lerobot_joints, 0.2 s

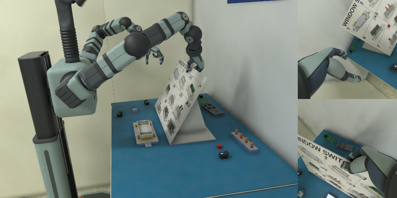R joints 125 18 73 57 74 -42 -22, 565 -68 244, -40 54 -74, 87 -1 -49, 0, tips 13 32 104, 17 43 105, 4 43 106, -11 43 103. L joints 158 58 53 115 66 -18 -51, 457 260 228, 0 1 -100, -94 34 1, 68, tips 13 1 105, 20 -80 106, 6 -79 105, -8 -34 55. Torso joints 663. Base. Camera 249 -1102 517, 11 93 -35, 99 -14 -6
{"right_j1.pos": 124.8, "right_j2.pos": 18.0, "right_j3.pos": 73.1, "right_j4.pos": 57.3, "right_j5.pos": 73.8, "right_j6.pos": -41.7, "right_j7.pos": -22.1, "right_grip.pos": 0, "right_thumb_x.pos": 12.7, "right_thumb_y.pos": 32.4, "right_thumb_z.pos": 104.1, "right_index_x.pos": 17.4, "right_index_y.pos": 42.9, "right_index_z.pos": 104.7, "right_middle_x.pos": 3.9, "right_middle_y.pos": 43.2, "right_middle_z.pos": 105.5, "right_ring_x.pos": -10.6, "right_ring_y.pos": 43.1, "right_ring_z.pos": 102.8, "left_j1.pos": 157.9, "left_j2.pos": 58.4, "left_j3.pos": 53.1, "left_j4.pos": 115.4, "left_j5.pos": 65.8, "left_j6.pos": -18.1, "left_j7.pos": -51.1, "left_grip.pos": 84, "left_thumb_x.pos": 12.6, "left_thumb_y.pos": 1.0, "left_thumb_z.pos": 104.5, "left_index_x.pos": 19.6, "left_index_y.pos": -79.5, "left_index_z.pos": 105.7, "left_middle_x.pos": 5.7, "left_middle_y.pos": -79.3, "left_middle_z.pos": 105.5, "left_ring_x.pos": -8.2, "left_ring_y.pos": -34.2, "left_ring_z.pos": 55.5, "t1.pos": 663.4, "forward.pos": 0.0, "left.pos": 0.0, "turn_left.pos": 0.0}

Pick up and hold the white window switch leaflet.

{"right_j1.pos": 125.0, "right_j2.pos": 19.7, "right_j3.pos": 74.9, "right_j4.pos": 60.5, "right_j5.pos": 73.6, "right_j6.pos": -39.5, "right_j7.pos": -20.6, "right_grip.pos": 1, "right_thumb_x.pos": 16.7, "right_thumb_y.pos": 59.4, "right_thumb_z.pos": 89.7, "right_index_x.pos": 16.4, "right_index_y.pos": 27.7, "right_index_z.pos": 96.9, "right_middle_x.pos": 4.3, "right_middle_y.pos": 33.8, "right_middle_z.pos": 100.0, "right_ring_x.pos": -9.8, "right_ring_y.pos": 37.2, "right_ring_z.pos": 99.9, "left_j1.pos": 157.9, "left_j2.pos": 58.4, "left_j3.pos": 53.1, "left_j4.pos": 115.5, "left_j5.pos": 65.8, "left_j6.pos": -18.1, "left_j7.pos": -51.1, "left_grip.pos": 84, "left_thumb_x.pos": 12.7, "left_thumb_y.pos": 1.6, "left_thumb_z.pos": 104.5, "left_index_x.pos": 19.6, "left_index_y.pos": -79.7, "left_index_z.pos": 105.7, "left_middle_x.pos": 5.7, "left_middle_y.pos": -79.4, "left_middle_z.pos": 105.5, "left_ring_x.pos": -8.2, "left_ring_y.pos": -34.2, "left_ring_z.pos": 55.6, "t1.pos": 663.5, "forward.pos": -0.1, "left.pos": -0.2, "turn_left.pos": 0.0}
